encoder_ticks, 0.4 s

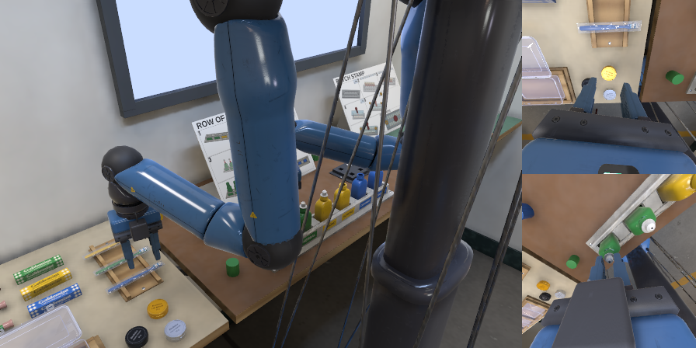R joints -45 -15 121 0 -106 78, 264 -33 142, 0 0 -100, -55 -83 0, 19. L joints 20 -13 120 0 -107 147, 334 308 149, 0 0 -100, -22 -97 0, 45. Torso joints 831. Base. Camera -326 531 710, 66 -57 -49, -66 -75 -2
1539,1879,3420,2050,847,2937,19,2276,1901,3415,2048,831,3721,45,831,0,0,2048

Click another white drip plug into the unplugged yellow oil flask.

1769,1862,3491,2047,789,2644,19,2276,1901,3415,2048,831,3721,45,831,0,0,2048
